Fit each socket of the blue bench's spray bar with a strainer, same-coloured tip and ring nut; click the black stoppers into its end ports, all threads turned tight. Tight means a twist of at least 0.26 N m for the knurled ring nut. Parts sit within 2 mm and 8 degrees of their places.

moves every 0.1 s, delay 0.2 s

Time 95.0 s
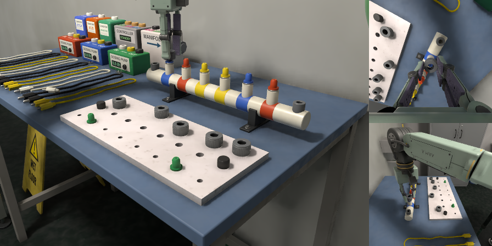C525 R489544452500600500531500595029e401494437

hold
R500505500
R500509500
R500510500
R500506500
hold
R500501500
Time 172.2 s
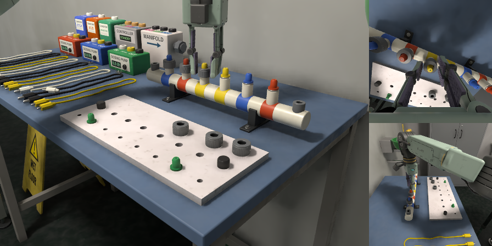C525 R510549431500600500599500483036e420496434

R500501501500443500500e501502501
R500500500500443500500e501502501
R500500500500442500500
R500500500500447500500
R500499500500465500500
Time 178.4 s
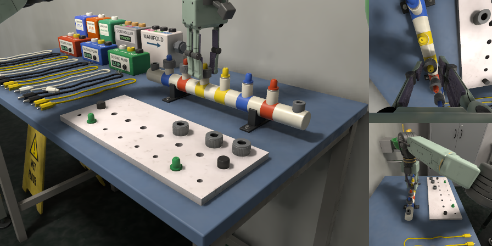C525 R509549431500600500427500432036e420500435

R500500500500442500500
R500499500500444500500e500500500
R500500500500446500500
R500500500500466500500
hold
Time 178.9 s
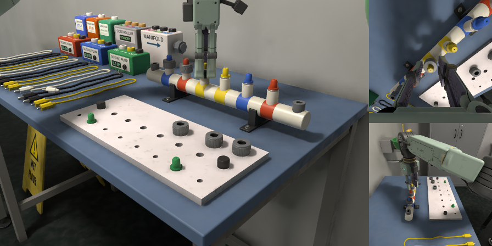C525 R510549431500600500518500402036e420497434

R500500500500498500500
R500500500500500500479
hold
hold
hold
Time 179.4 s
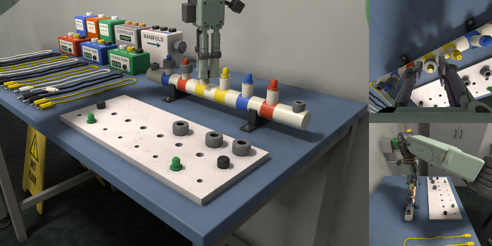C525 R510549431500600500530500405035e420497434

hold
hold
hold
hold
R500500500500504500500
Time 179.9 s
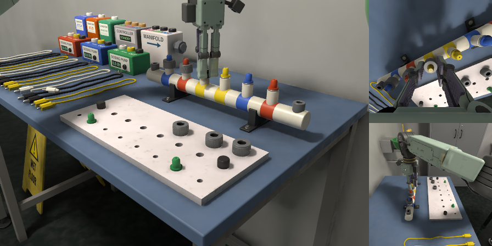C525 R510549431500600500530500405029e420496434

R500500500500521500500
R500500500500540500500
R500500500500551500500
R500500499500554500500
R500500499500554500500
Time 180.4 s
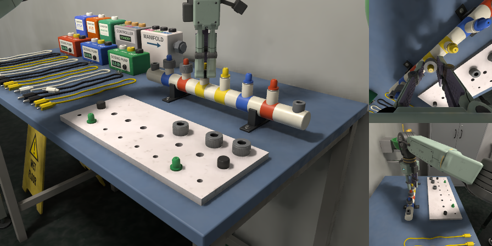C525 R510549431500600500484500401029e420499435

R500500499500554500500
R500500499500554500500
R500500499500554500500
R500500499500554500500
R500500499500553500500
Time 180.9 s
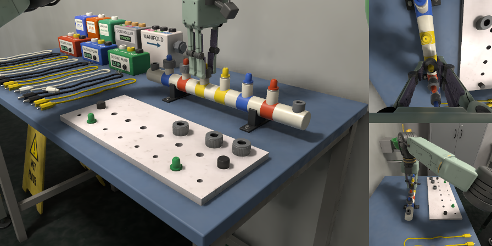C525 R510549431500600500415500448029e421503436

R500500499500552500500
R500500499500549500500
R499500499500543500500
R499500499500533500500
R499500499500520500500
